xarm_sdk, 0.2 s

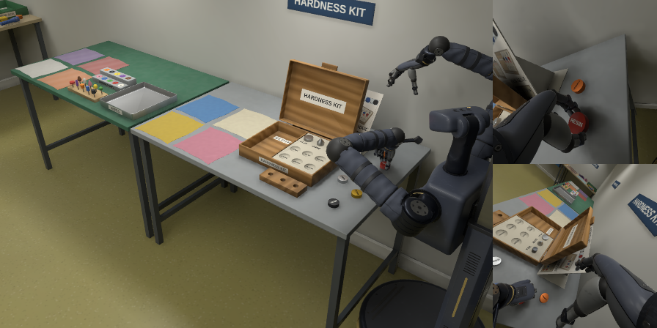R 408 -229 360, 0 0 -100, 100 0 0, 96, tips 15 -12 123, 21 106 124, 4 106 125, -13 107 122, -28 104 102. L 392 -171 27, 0 0 -100, -70 71 0, 36, tips 15 -20 124, 24 -70 125, 7 -71 125, -10 -41 58, -21 -40 53. Base. Camera -400 1415 1123, 61 -58 -55, -69 -72 -1
right.set_servo_cartesian([407.6, -229.2, 359.8, -180.0, 0.0, 90.0])
right.set_gripper_position(850)
right.move_thumb(14.9, -12.0, 123.1)
right.move_index(21.1, 105.6, 124.2)
right.move_middle(3.9, 106.3, 125.3)
right.move_ring(-12.5, 106.7, 121.6)
right.move_little(-28.2, 104.4, 102.2)
left.set_servo_cartesian([391.6, -170.9, 27.1, 179.9, 0.0, -135.2])
left.set_gripper_position(318)
left.move_thumb(15.0, -19.8, 124.3)
left.move_index(24.1, -70.4, 125.4)
left.move_middle(6.6, -70.9, 125.0)
left.move_ring(-9.8, -40.7, 58.0)
left.move_little(-21.0, -39.7, 52.9)
base.move(0.0, 0.0, 0.0)

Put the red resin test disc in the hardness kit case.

right.set_servo_cartesian([407.5, -229.1, 359.9, -180.0, 0.0, 90.0])
left.set_servo_cartesian([392.4, -169.1, 58.1, 180.0, 0.0, -135.2])
left.set_gripper_position(189)
left.move_thumb(17.0, -45.6, 117.3)
left.move_index(22.6, -58.1, 122.5)
left.move_middle(6.0, -59.1, 121.0)
left.move_ring(-10.0, -40.8, 57.8)
left.move_little(-20.7, -40.0, 52.3)
base.move(-0.2, 0.0, 0.0)
